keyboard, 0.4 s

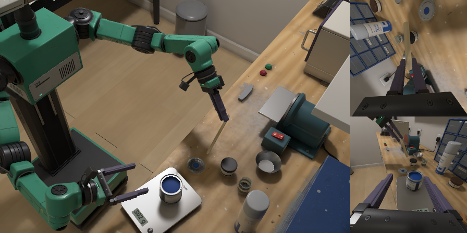R -77 939 502, 84 31 45, 47 0 -88, 80. L 192 919 722, 42 73 -53, -28 66 69, 16. Camera 1091, 3 79 62, 100 -4 0

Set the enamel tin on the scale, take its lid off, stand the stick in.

L> a22 r26 s34 i4 e11 l10 x15
